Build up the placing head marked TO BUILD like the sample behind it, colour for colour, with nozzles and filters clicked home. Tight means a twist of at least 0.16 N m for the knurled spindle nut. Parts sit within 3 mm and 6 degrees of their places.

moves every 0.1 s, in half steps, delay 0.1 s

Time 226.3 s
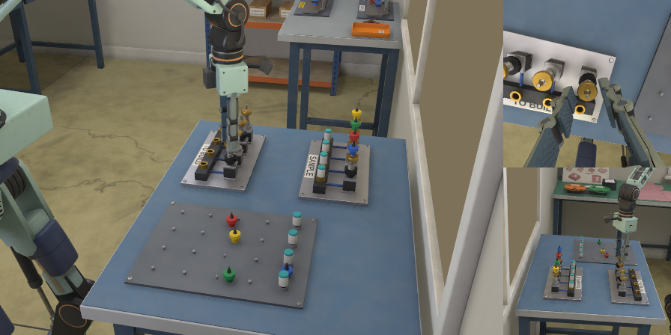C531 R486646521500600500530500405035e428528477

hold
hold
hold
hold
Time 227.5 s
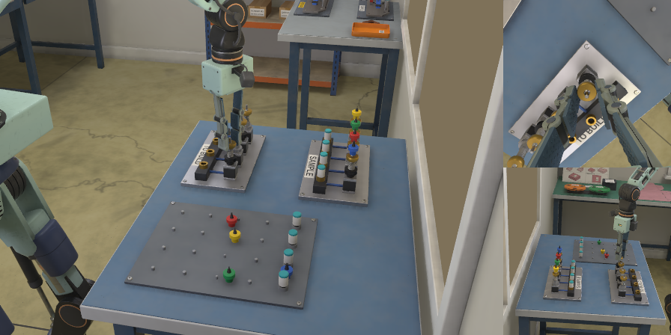C531 R487646521500600500424500435025e425524487

R500500500501608501500
R499500499501610501500
R499500499500608500500
R499500499500608500500
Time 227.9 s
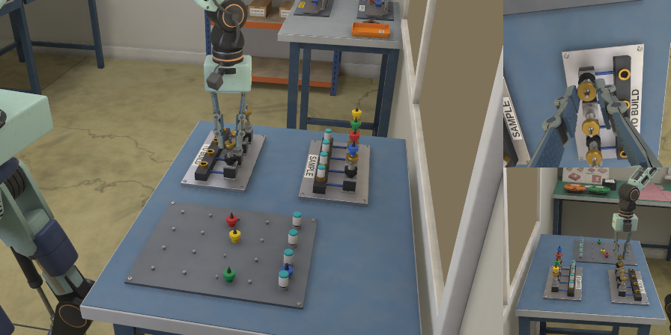C531 R487646521500600500401500513025e423522494

R499500499500608500500
R499500499500608500500
R499500499500608500500
R499500499500608500500e490500541
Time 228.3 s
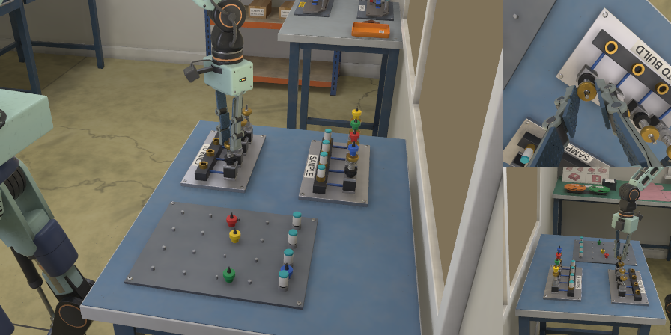C531 R487646521501600500442500582025e421521501

R499500499501608501500
R499500499501610501500
R497500500501608501500
R497500500501608501500
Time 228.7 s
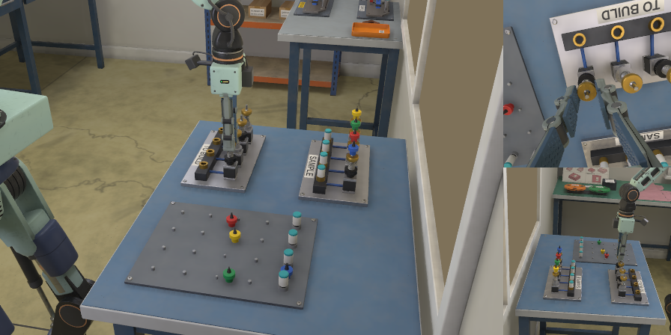C531 R487647521500600500521500598025e419521510

R497500500500608500500
R497500500500610500500
R497500500500608500500
R497500500501608499500
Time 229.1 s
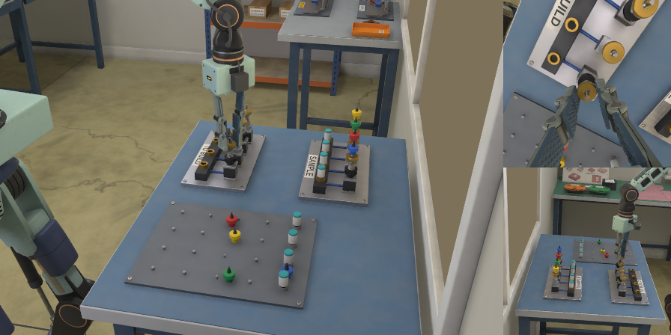C531 R487647521500600499587501550025e418522517

R497500500501608499500
R497500500501608499500
R497500500500608500500
R499500499500608500500
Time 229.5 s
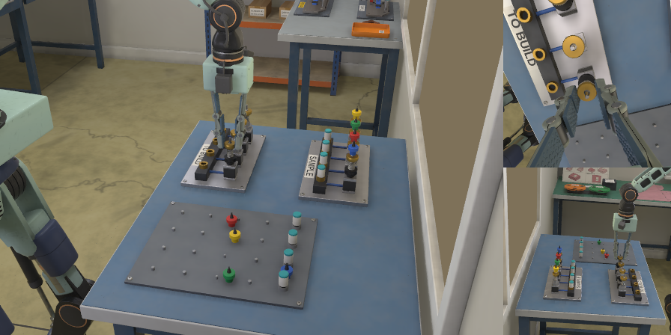C531 R487647521500600500598500480025e416524524

R499500499500610500500
R499500499500608500500e490520541
R499500499500608500500
R499500499500608500500
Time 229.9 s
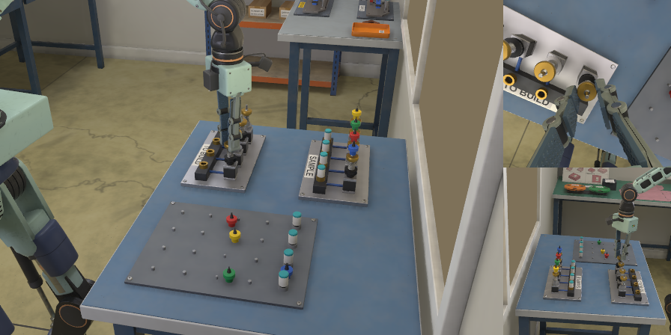C531 R487647521500600501543501410025e415527532

R499500499500584500500
R499500499500540500500
hold
hold
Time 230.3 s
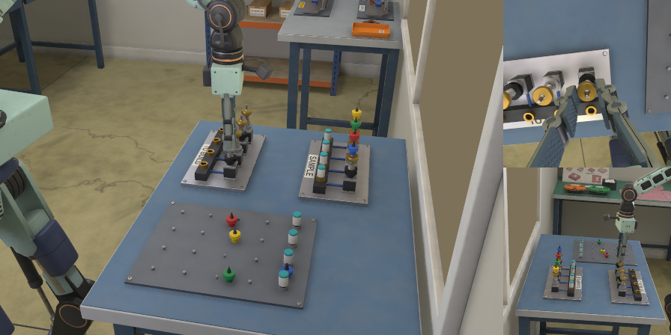C531 R487647521500600500495500400025e413531537

R499500499500500500510
hold
hold
hold
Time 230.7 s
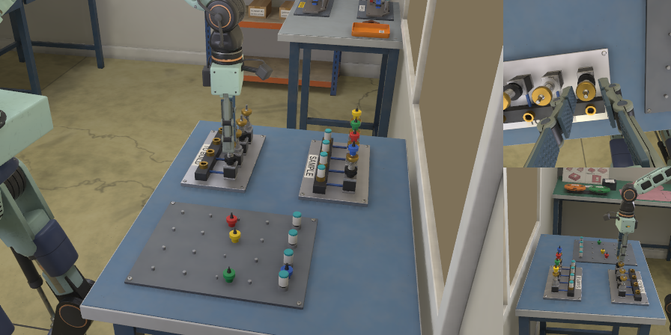C531 R486647521500600500495500400035e413531537

R501500501500490500500
R500500500500452500500
R500500500500414500500
R501500499500394500500
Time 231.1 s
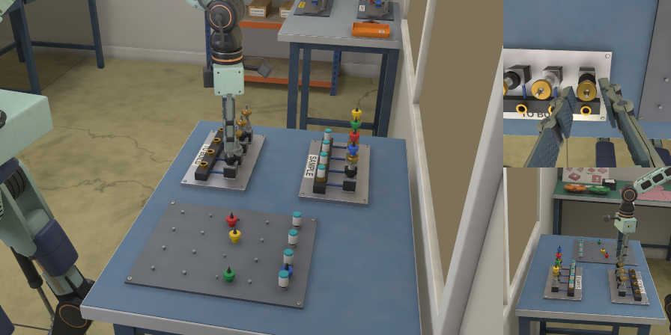C531 R486647521500600500520500402035e414530536

R500500500499392501500
R501500501500392500500
R501500501500392500500
R500500500500392500500
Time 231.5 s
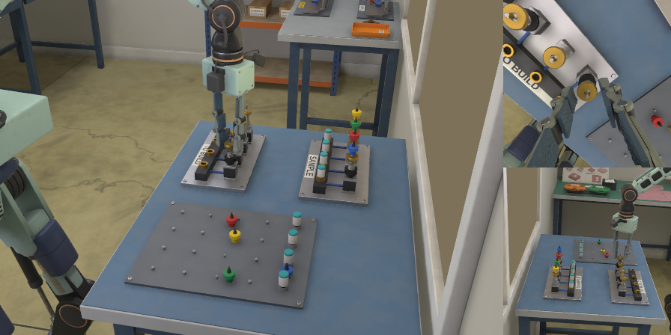C531 R487647521500600500585500447035e415526528

R500500500500392500500
R500500500500392500500
R500498500500392500500
R500500500500390500500
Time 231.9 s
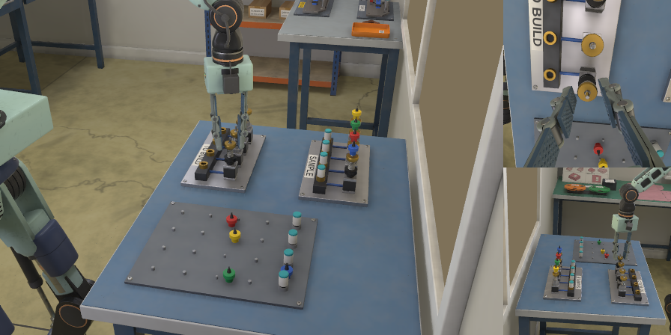C531 R487647521500600500596500527035e417523520

R500500500500390500500
R500500500500392500500e506494475
R500500500500392500500
R500500500499392501500
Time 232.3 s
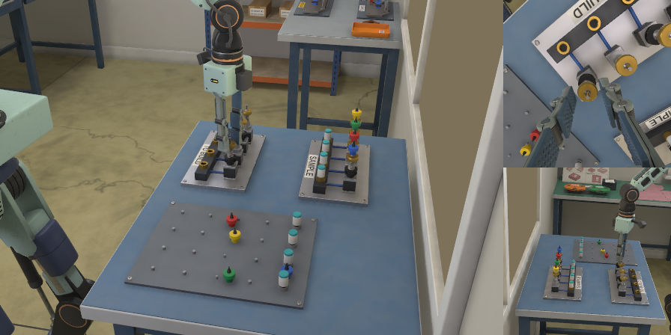C531 R487647521500600500545500589035e419522514

R500500500499392501500
R500500500500392500500
R500500500500390500500
R500500500500392500500
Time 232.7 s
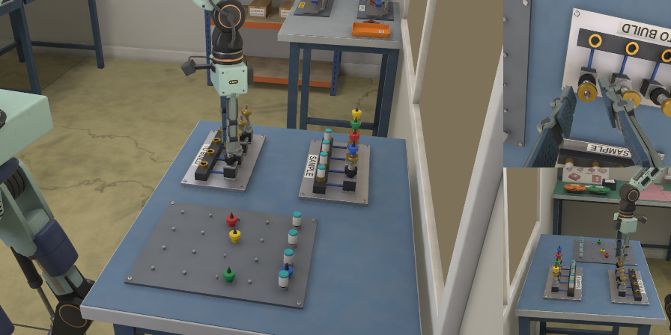C531 R487647521500600500474500596035e420521506

R500500500500392500500
R500500500500392500500
R500500500500392500500
R500500500500392500500
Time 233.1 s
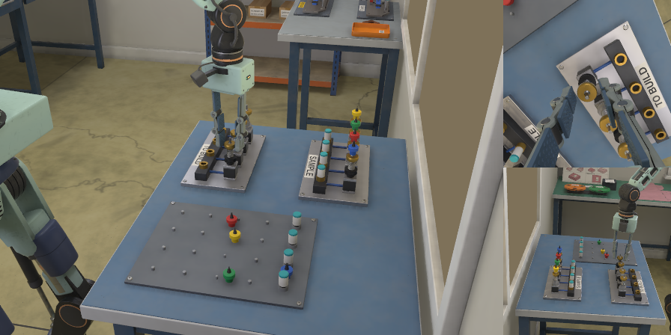C531 R487647521500600500407500537035e422521499

R500500500500392500500
R500500500500394500500
R500500500500392500500
R500500500500390500500
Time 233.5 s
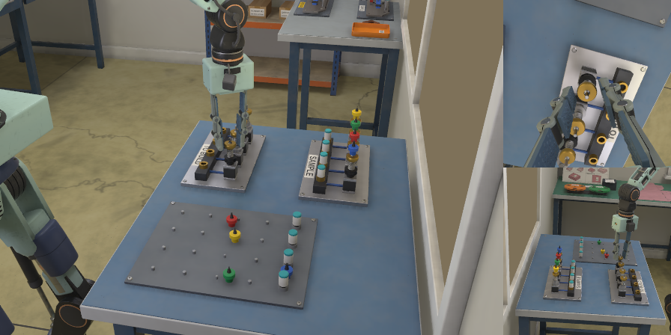C531 R487647521500600500410500456035e424523491

R500500500500392500500
R500500500500392500500
R500500500500392500500
R500502500500394500500e507512473
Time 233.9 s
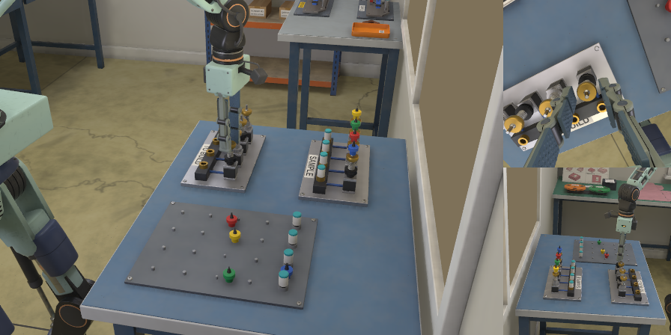C531 R487647521500600500462500407035e426525483

R500500500500400500500
R499500501500438500500
R500500500501478499500
hold
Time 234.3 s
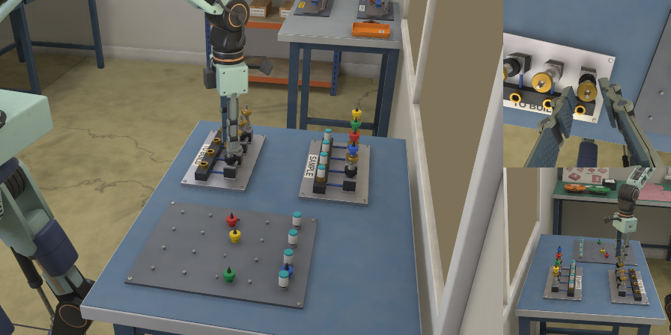C531 R487647521500600500530500404035e428528478

hold
R500500500500502500481
hold
hold
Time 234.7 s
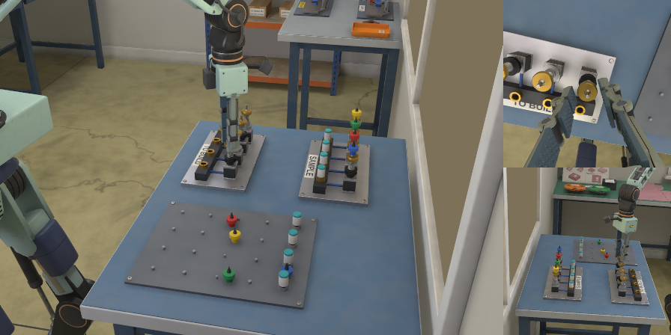C531 R487647521500600500530500404031e428528478

hold
hold
hold
R500500500500508500500
